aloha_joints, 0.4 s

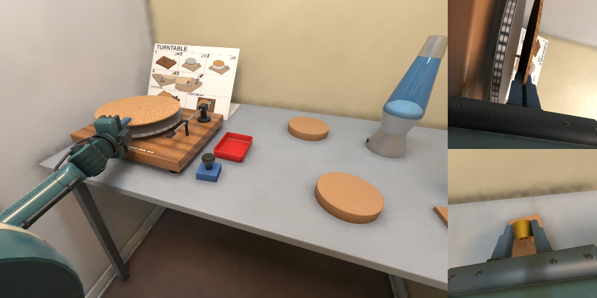R joints 88 32 -88 54 44 -94 -85, 649 -420 80, 19 -68 -71, -96 -27 -1, 31. L joints -12 55 18 106 -6 -30 -29, 519 568 113, 92 40 -3, 3 2 100, 4. Torso joints 245. Base. Head 26 34. Camera 109 38 412, 75 36 -55, 43 -90 0
[-0.207, 0.955, 0.320, 1.858, -0.109, -0.526, -0.501, 0.03, 1.534, 0.552, -1.537, 0.942, 0.759, -1.646, -1.476, 0.28, 0.245, 0.000, 0.000, 0.000, 0.448, 0.587]

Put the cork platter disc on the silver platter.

[-0.204, 0.936, 0.307, 1.842, -0.125, -0.513, -0.502, 0.00, 1.535, 0.552, -1.537, 0.944, 0.759, -1.647, -1.476, 0.00, 0.245, 0.000, 0.000, 0.000, 0.448, 0.587]
